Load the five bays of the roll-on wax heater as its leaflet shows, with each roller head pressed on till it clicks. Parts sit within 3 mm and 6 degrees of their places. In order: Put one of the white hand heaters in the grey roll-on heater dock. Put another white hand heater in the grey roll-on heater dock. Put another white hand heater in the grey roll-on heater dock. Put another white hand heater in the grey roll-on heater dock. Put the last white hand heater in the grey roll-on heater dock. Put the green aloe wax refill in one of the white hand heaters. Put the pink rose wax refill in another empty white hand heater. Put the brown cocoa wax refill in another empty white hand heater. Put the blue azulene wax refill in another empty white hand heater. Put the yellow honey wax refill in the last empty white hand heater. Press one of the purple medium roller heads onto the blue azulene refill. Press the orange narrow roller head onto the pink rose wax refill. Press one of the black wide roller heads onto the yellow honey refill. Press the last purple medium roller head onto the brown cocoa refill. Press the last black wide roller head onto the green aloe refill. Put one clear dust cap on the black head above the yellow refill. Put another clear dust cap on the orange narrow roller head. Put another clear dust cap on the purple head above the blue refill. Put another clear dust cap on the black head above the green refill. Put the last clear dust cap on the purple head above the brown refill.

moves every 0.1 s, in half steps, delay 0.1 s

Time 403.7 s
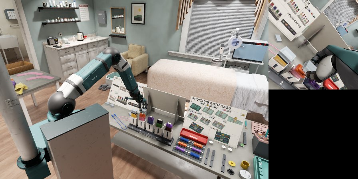C528 R514691514509599494554500584020t515529624i521564625m504565625e466563455

R498532502
R498528500
R500520500
R500512500
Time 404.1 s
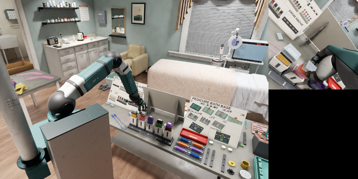C528 R514696514509599494554500584020t515529624i521564625m504565625e467568457

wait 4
R498500500
hold
hold
hold
Rt501508498i500495499m500497500
Rt501500500i500499500m500499500
Rt500498500i500502500m500502500
Rt500496500i500504500m500504500
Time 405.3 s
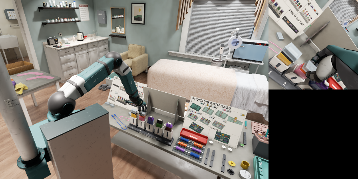C528 R514697514509599494554500584022t515528624i521565625m503565625e467568457

Rt500493500i500508500m500508500
Rt500493500i500507500
hold
Rt500498500
